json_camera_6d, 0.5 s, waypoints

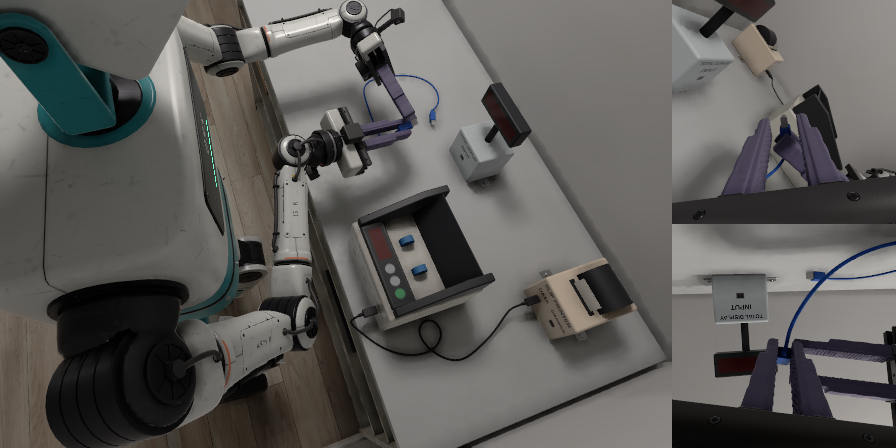R 139 -200 838, 86 -29 42, -39 -91 17, 15. L 153 -232 835, 45 87 -19, -29 -6 -95, 30. Base. Camera 797, 6 -41 -91
{"right": {"position": [0.139, -0.200, 0.838], "rotation": [-0.333, 0.312, 0.890, -0.388, -0.906, 0.172], "gripper": 0.015}, "left": {"position": [0.153, -0.232, 0.835], "rotation": [0.845, -0.484, -0.229, -0.291, -0.056, -0.955], "gripper": 0.030}, "base": [0.000, 0.000, 0.000]}

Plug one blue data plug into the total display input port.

{"right": {"position": [0.190, -0.168, 0.854], "rotation": [-0.465, 0.432, 0.773, -0.348, -0.892, 0.288], "gripper": 0.000}, "left": {"position": [0.124, -0.288, 0.847], "rotation": [0.844, -0.484, -0.229, -0.292, -0.057, -0.955], "gripper": 0.030}, "base": [0.000, 0.000, 0.000]}
